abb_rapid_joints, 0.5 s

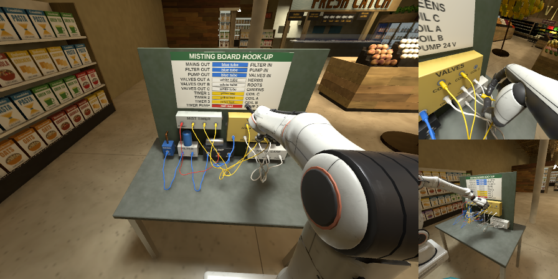R joints 2 5 108 -60 44 93, 696 -104 1101, 41 9 -91, 39 -92 8, 0, tips 25 53 155, 29 78 157, 9 64 88, -14 62 79, -31 60 72. Torso joints 502. Base. Camera 28 160 1584, 81 3 -59, 4 -100 0
MoveAbsJ [1.8,4.6,108.2,-60.2,43.7,93.1], vmax, fine, tool0;
g_MoveTo 0.0;
Set_thumb [25.5,52.8,154.7];
Set_index [28.9,78.2,157.2];
Set_middle [9.3,64.5,88.3];
Set_ring [-14.0,61.6,79.0];
Set_little [-31.4,59.8,71.6];
Set_torso [502.3];
Set_base [0.0,0.0,0.0];

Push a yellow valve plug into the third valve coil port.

MoveAbsJ [7.8,25.1,76.0,-49.7,70.7,80.1], vmax, fine, tool0;
g_MoveTo 0.1;
Set_thumb [29.2,75.6,141.7];
Set_index [31.2,56.2,143.1];
Set_middle [9.3,64.5,88.4];
Set_ring [-14.3,61.6,78.4];
Set_little [-31.6,59.7,71.0];
Set_base [-0.1,0.0,0.0];
